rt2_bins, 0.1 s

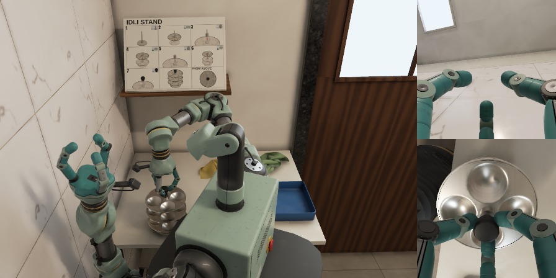R 355 -236 177, 0 0 -100, 16 -99 0, 23, tips 0 -20 146, 19 8 146, -14 11 144. L 261 162 610, -26 14 96, 4 -99 15, 40, tips 0 28 146, 24 -14 147, -24 -14 146. Base. Camera -175 584 959, 34 -79 -51, -92 -39 -2

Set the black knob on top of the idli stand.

0 128 128 128 127 128 86 241 128 128 128 128 128 128 128 128 128 128 128 128 128 128 128 183 128 128 128 128 128 128 128 128 128 128 128 128
